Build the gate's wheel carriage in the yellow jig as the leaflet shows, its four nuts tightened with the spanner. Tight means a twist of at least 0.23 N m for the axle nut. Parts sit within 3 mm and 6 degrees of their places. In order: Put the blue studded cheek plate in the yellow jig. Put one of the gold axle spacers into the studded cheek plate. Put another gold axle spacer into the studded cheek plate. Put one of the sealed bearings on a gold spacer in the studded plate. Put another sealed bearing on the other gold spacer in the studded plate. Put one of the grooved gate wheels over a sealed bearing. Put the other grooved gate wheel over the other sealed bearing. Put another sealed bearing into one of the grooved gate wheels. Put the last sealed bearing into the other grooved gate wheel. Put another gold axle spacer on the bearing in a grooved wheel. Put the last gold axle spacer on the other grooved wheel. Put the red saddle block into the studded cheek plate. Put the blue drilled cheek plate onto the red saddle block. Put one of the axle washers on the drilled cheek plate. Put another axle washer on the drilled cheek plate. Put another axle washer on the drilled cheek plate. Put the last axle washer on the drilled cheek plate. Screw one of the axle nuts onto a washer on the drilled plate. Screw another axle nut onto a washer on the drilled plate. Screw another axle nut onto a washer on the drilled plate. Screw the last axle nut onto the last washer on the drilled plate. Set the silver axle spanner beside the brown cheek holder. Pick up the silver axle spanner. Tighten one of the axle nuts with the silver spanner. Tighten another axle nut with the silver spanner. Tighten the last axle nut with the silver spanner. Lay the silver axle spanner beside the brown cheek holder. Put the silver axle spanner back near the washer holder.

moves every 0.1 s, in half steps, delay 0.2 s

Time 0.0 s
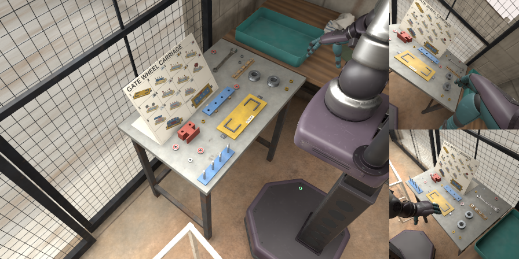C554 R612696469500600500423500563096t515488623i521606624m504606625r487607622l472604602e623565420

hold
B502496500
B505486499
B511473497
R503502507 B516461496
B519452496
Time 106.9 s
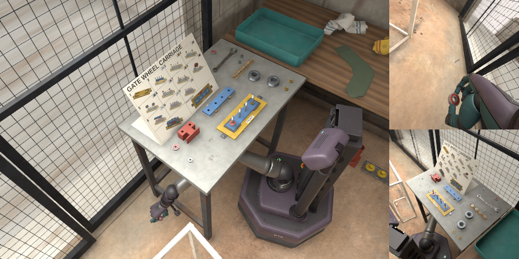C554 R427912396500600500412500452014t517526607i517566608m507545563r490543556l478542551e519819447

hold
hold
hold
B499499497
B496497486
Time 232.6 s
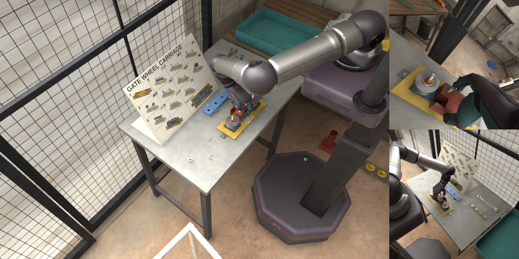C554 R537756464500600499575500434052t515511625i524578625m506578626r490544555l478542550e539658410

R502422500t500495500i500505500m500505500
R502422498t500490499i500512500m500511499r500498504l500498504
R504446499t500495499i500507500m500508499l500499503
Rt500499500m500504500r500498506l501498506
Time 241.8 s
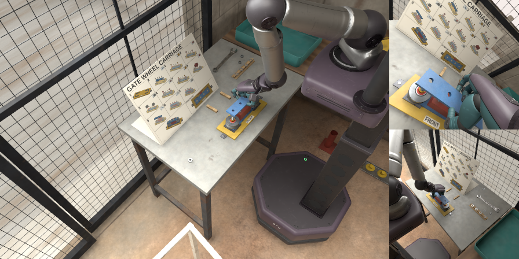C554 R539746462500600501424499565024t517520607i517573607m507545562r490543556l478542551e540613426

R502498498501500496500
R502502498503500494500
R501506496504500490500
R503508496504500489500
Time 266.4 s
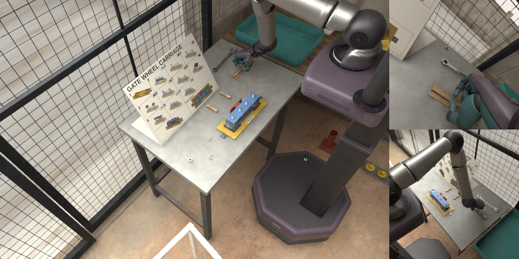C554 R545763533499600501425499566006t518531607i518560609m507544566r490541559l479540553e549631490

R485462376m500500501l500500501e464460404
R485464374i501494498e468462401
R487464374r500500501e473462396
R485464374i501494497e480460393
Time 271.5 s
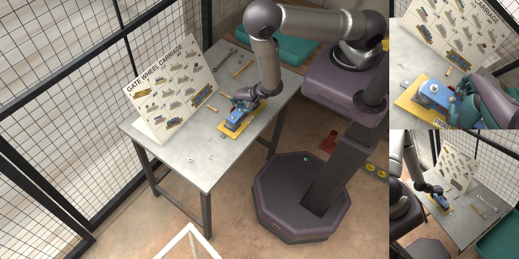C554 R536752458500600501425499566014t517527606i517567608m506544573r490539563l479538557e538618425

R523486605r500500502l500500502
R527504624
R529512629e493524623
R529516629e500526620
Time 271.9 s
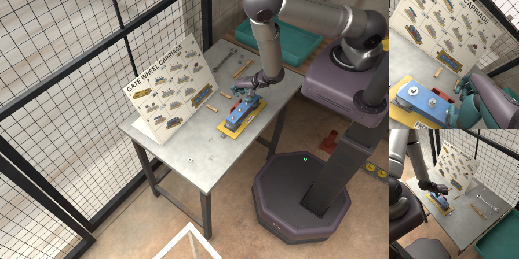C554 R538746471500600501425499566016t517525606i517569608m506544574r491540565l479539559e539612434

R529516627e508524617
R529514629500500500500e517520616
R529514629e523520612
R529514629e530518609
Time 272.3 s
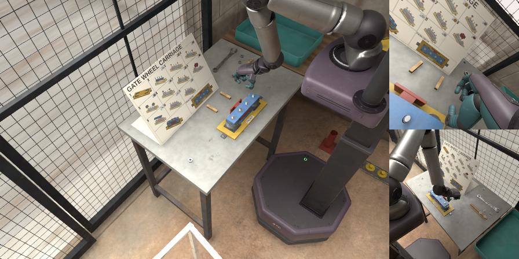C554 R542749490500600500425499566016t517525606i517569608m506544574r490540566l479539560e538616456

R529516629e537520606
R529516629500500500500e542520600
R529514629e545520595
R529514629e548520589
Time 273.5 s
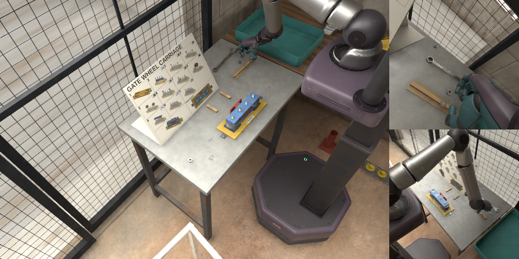C554 R553756545500600500424500565016t517525606i517569608m506544574r490540566l479539560e556625497

hold
R500524498
R501548496
R501558496
R501550496
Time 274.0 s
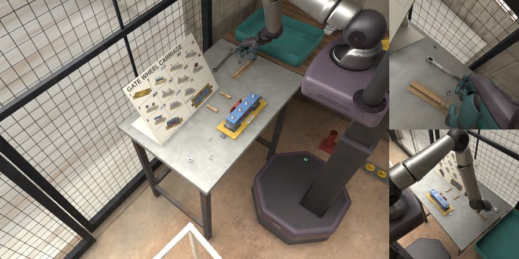C554 R553756545500600500424500565016t517525606i517569608m506544574r490540566l479539560e555626497

R501536496
R502526498
R502514498
Rt500505500i500495500
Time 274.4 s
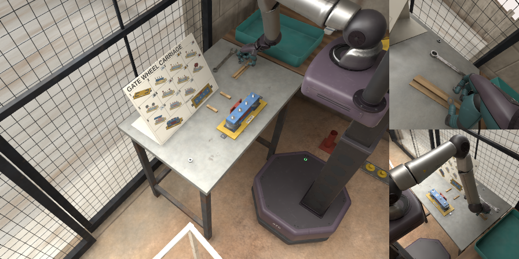C554 R552766544500600500424500565016t517525606i517569608m506544574r490540566l479539560e555634499

R500502500
Ri500495500
Ri500495500
Rt500501500i500495500
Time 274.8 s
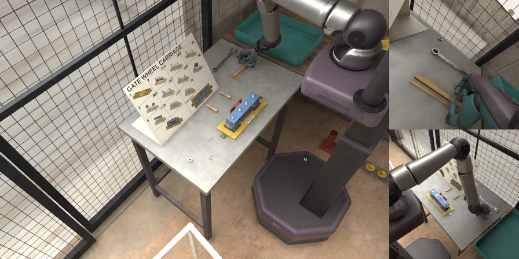C554 R552768544500600500424500565012t517528606i517566608m506544574r490540566l479539560e555636499

R502500498t501502500i501495500
Rt500501500i500499499
Rt500501499i500498498m500500499l500500499
Rt500503498i501496498m500500497r500500497l501500497
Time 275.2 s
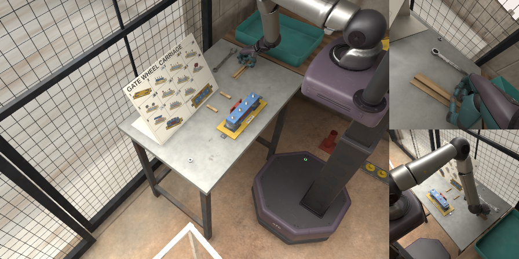C554 R552768544500600500424500565007t517530606i518561608m506544574r490540566l479539560e555636499

hold
Rm500500497r500500497l501501497
R502496500t500503498m500500497r500500497l501500497
R502490500i500495498m500500497l500500498
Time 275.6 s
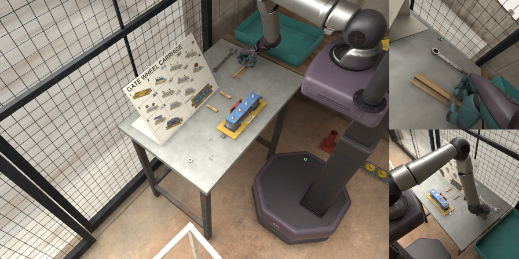C554 R552768544500600500424500565006t518531606i518561608m506544571r491540563l479539557e555636499

R501480492m500500497r500500497l500500498
R498468477e487472480
R494460452m500500497r499501498l500501498e476464463
R493456424
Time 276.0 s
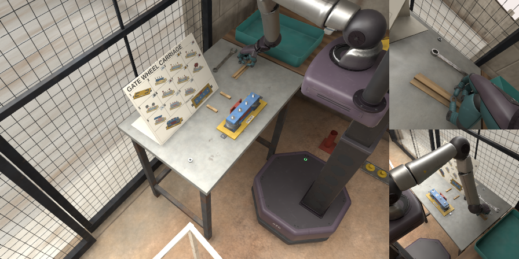C554 R553767544500600500424500565006t518532606i518561608m506544568r491540560l479539554e555635499

R491456401
R489460387m500501499r500502499l500501499
R486464378
R487464374
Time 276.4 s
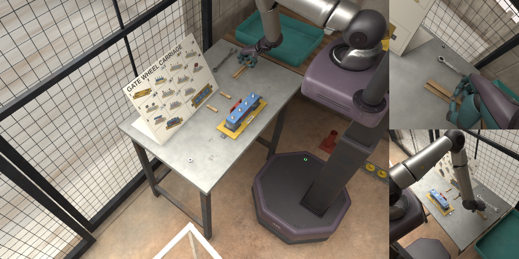C554 R551760533500600500424500566006t518532606i518561608m506544565r490540558l479540553e550628491

R487464374e462466404
R487464374
R487466374
R489466374
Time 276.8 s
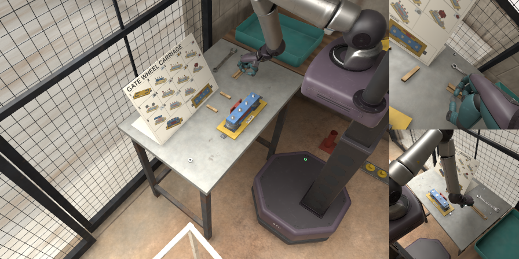C554 R549754514500600500424500566006t518532606i518561608m506545564r490542558l478541552e543621477

R489466374
R489464376
R490472383
R490488395
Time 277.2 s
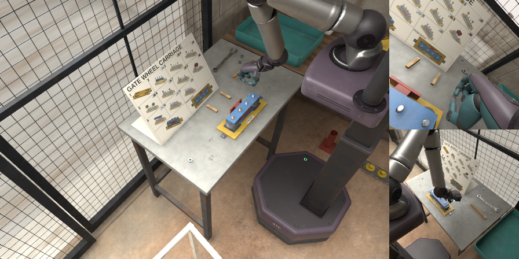C554 R546747490500600500424500566006t518532606i518561608m506545564r490542558l478541552e539615459

R492508415e494508414
R496522442e492526442
R499528467
R500524486
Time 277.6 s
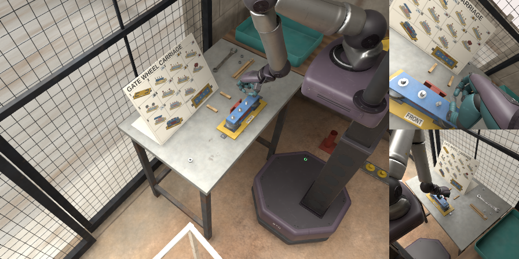C554 R544745471500600500424500565006t518532606i518561608m506545564r490542558l478541552e539612441

R503516496
R502508500
hold
hold
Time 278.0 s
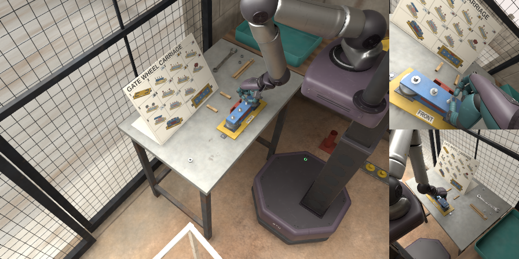C554 R543749467500600500424500565006t518532606i518561608m506545564r490542558l478541552e537616437

hold
R502500500
R504502499
R504504499
R504506499t498502499
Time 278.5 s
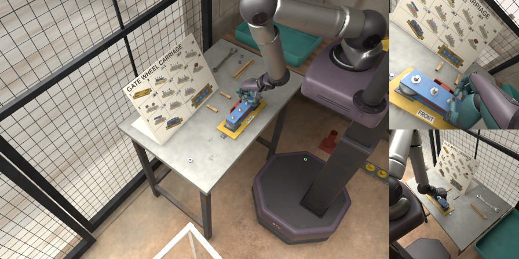C554 R543749467500600500424500565006t518532606i518561608m506545564r490542558l478541552e537617437

R502508498
R502510498
R502510500
R504512501
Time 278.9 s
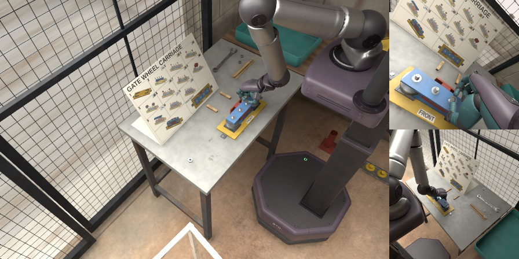C554 R543751467500600500424500565007t517532607i518561608m506545564r490542558l478541552e537618437

R504512501
R502512500
R502510498
hold
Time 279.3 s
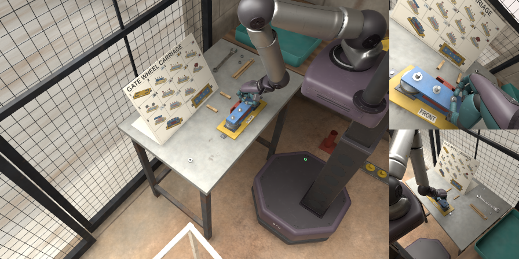C554 R543753467500600500424500565007t517532607i518561608m506545564r490542558l478541552e536620438

Rt500501499i500497499
R504498501t500501500i500500501
Rt500498500i500502500
Rt500495501i500504500
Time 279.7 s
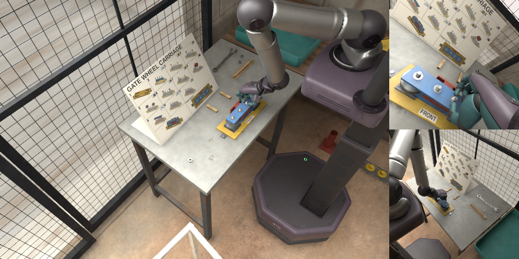C554 R543754467500600500424500566007t516531607i518561608m506545564r490542558l478541552e536622438

Rt500497500
R502498500
hold
Ri499501500
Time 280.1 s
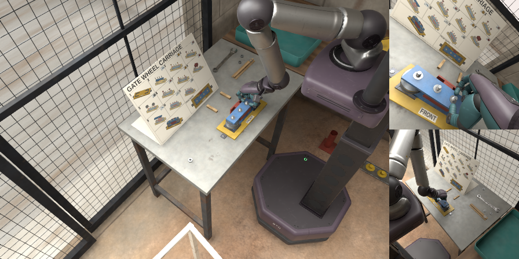C554 R544754467500600500424500565012t516528607i518565608m506545564r490542558l478541552e536622438

R502494500t500497500i499504500m500499504r500498503l500499503
R503472505m500499507r500497504
R506448515m500499507r500499506
R512452551m500500505r500500504l501498503
R520472587i500500499m500500503r500501503l501498503
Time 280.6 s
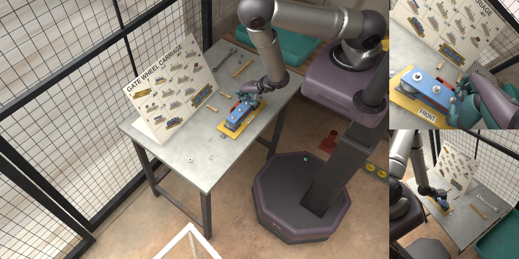C554 R544751467500600500424500565015t517526607i517569608m506543570r490540561l478540555e536620438

R525496616m500500502r500500502e505506600
R527506626r500500502l500500502
R527512628
R529514629
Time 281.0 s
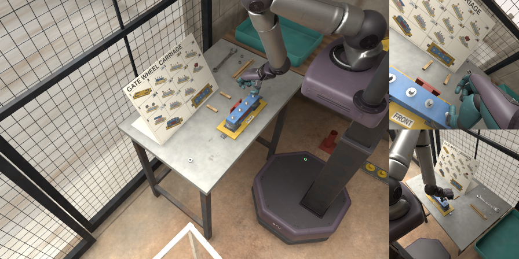C554 R546747482500600500424500565016t516525607i517569607m506543574r490540565l479538558e538615449

R528516631l500501501
R528516631e531522601
R527516628
R527514628502500500500
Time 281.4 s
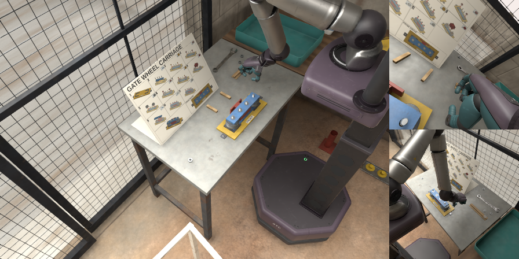C554 R550750504500600500424500565016t516525607i517569607m506543574r490540566l479539559e541618469

R527514628
R529514629
R529514629e551526582
R527514626e548528573
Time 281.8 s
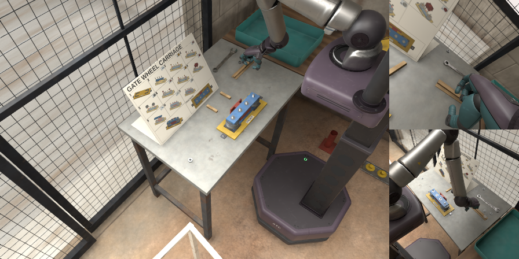C554 R554753526500600500424500565016t516525607i517569607m506543574r490540566l478539559e548621485

R523512614e542528560
R520510595
R514506561
hold
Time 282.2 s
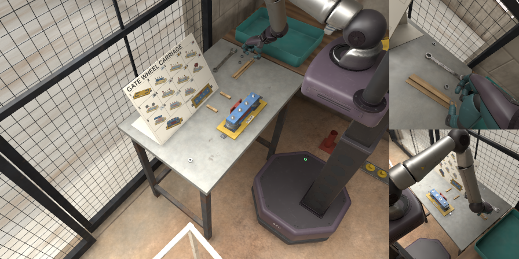C554 R558755545500600500424500565016t516525607i517569607m506543574r490540566l478539559e556626498

hold
hold
hold
hold
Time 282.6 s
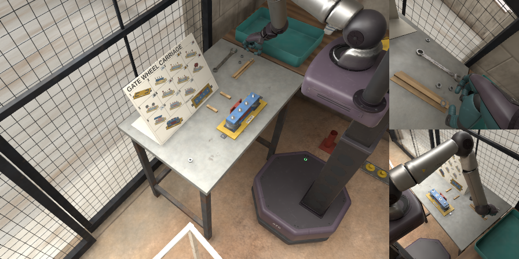C554 R560756553500600500424500565016t516525607i517569607m506543574r490540566l478539559e560628502

hold
R498498498
hold
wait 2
R502524498
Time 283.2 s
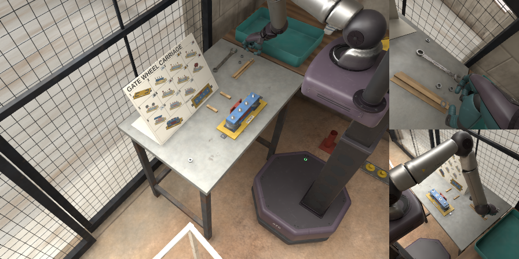C554 R559756553500600500424500565016t516525607i517569607m506543574r490540566l478539559e559628502

R503546496500500502500
R503558496
R503550496
R502536498
R502526498
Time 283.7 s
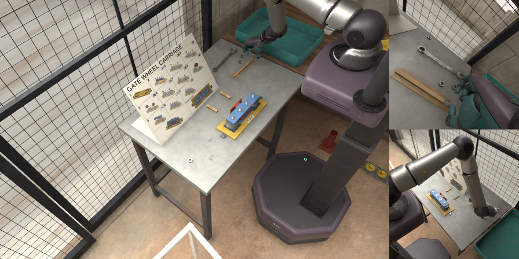C554 R559762553499600500424500565016t516525607i517569607m506543574r490540566l478539559e560633504

R502514498
Rt501505499i501495500
R500502498
hold
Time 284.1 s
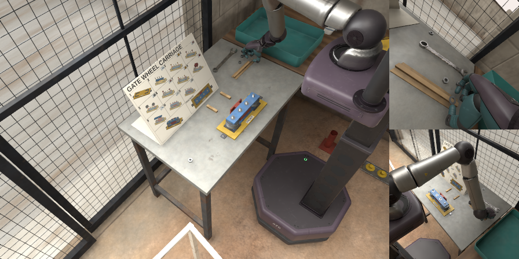C554 R559767553499600500424499565016t516525607i517569607m506543574r490540566l478539559e560638505

Rt500502500i500495500
hold
Rt500501500i500495500
Rt500502500i500495500
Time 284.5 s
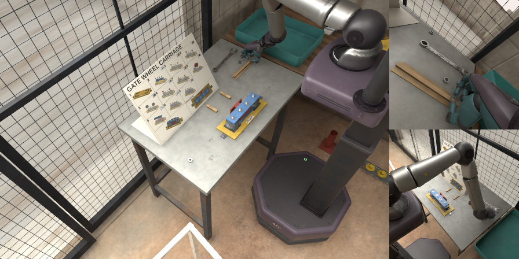C554 R559768553499600500424499565008t517530606i518563608m506543574r490540566l478539559e560638505

Rt500499500i500499500
Rt501502499i501498498m500500499r500500499l500500499
Rt501503498i501497497m500500497r500500497l501500497
R502500500t501504498i501496498
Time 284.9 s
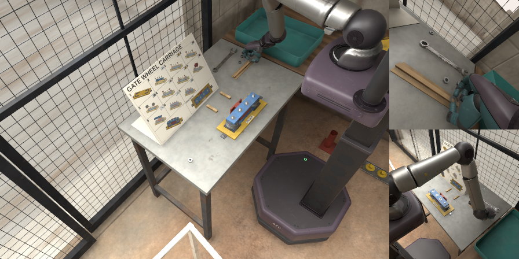C554 R559768553499600500424499565006t517530607i518560608m506543574r490540566l478539559e560638505

R502496500m500500497r500500497l501501497
R502490500t500503499m500500497r500500497l500500498
R501478496m500500497r500500497l500500498
R500460488m500500497r500500497l500500498
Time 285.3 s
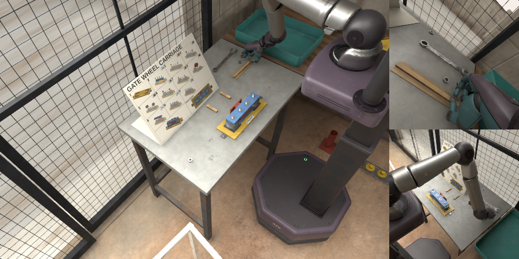C554 R559768553499600500424499565005t518532606i518561608m506543571r490540563l479539556e560638505

R499448471
R497442449m500500497r500501498l500501498e477444466
R495450422e466450452
R491462397e459460442
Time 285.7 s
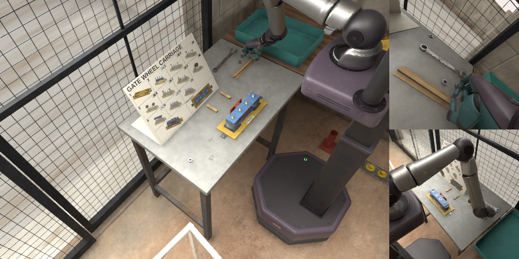C554 R559762551499600500424499565005t518532606i518560608m506543567r490540560l479540554e559633503

R490474383m500501499r499501499l500501499e454470435
R489480376e455476431
R489482374e456480427
R491482375e456482424
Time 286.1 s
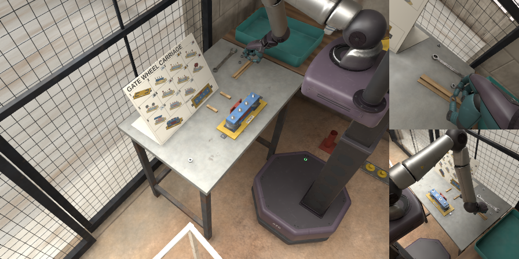C554 R558755535499600500424499566005t518532606i518560608m506544565r490541558l478541552e553625494

R491482375
R491482375
R489484374
R491484375
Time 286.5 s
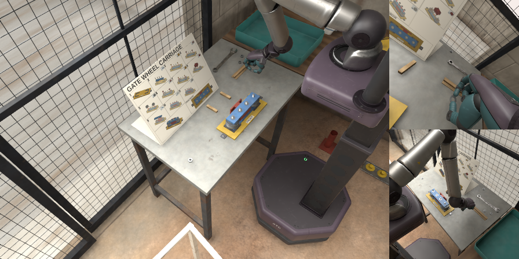C554 R556752514499600501425499566005t518532606i518560608m506544564r490541558l478541552e545622481

R490484379e472488406
R493484385e477486409
R494488404e483490420
R496494428e490496441
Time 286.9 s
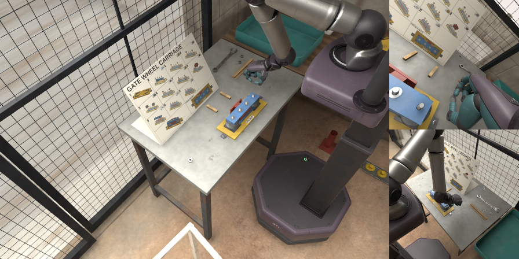C554 R554749492499600500425499566005t518532606i518560608m506544564r490541558l478541552e540620466

R498502455e491500460
R500508478498500500500e495508481
R501508492
R502506498
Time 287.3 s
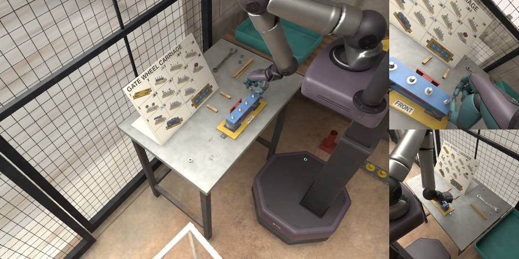C554 R552748478499600500424499565005t518532606i518560608m506544564r490541558l478541552e537619454

R502504500
hold
hold
hold
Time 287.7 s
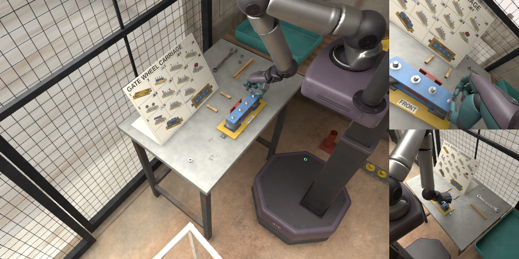C554 R552749477499600500424500565005t518532606i518560608m506544564r490541558l478541552e537620453

hold
R504498501
R506498501
hold
R506498501
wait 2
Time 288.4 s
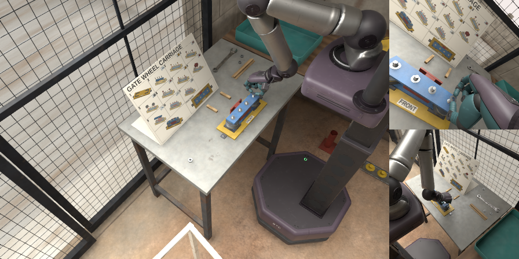C554 R552749477499600500424500565005t518532606i518560608m506544564r490541558l478541552e537620453

hold
R502500500
R500502500
R500504500
R500506498
R502508498
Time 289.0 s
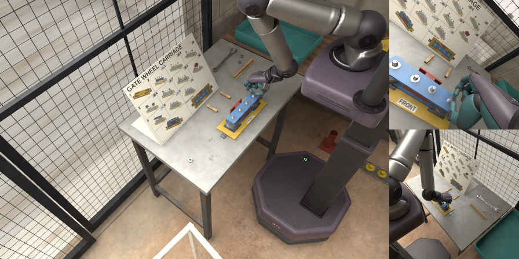C554 R553750477499600500424500566005t518532606i518560608m506544564r490541558l478541552e537621454

R502508498
R502510500
R502512500
R502512500
